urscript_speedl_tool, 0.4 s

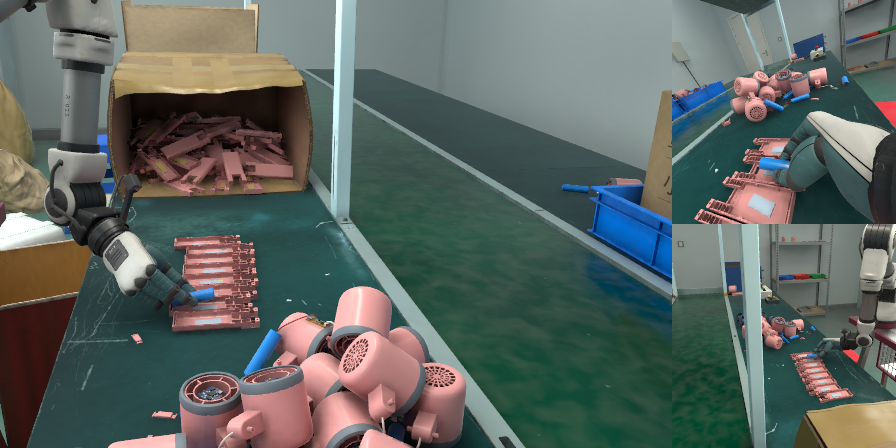R -212 431 884, 75 64 16, 21 0 -98, 5, tips 16 32 124, 16 60 126, 6 45 62, -10 43 56. Camera 457, 1 33 94, 100 -3 0

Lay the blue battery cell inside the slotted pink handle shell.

speedl(in_tool([-0.063, -0.002, -0.075, 0.00, 0.00, 0.00]), a=5)
rq_move(255)
set_thumb([0.000, 0.000, 0.000])
set_index([0.000, 0.000, 0.000])
set_middle([0.000, 0.000, 0.000])
set_ring([0.000, 0.000, 0.000])
